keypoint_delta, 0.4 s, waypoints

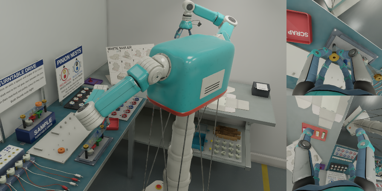R 292 487 1756, -2 100 0, -71 -1 -70, 126, tips 0 -73 123, 72 0 123, 0 72 123, -72 0 123. L -188 841 1230, 0 100 0, 85 0 -53, 21, tips 0 16 122, 17 0 122, 0 -18 123, -18 0 122. Base. Camera 925, 2 46 89, 100 -5 0

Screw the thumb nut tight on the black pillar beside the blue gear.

R500500500 L500500500468500496531500504t500493496i490500495m500513493r511500494 B500500500
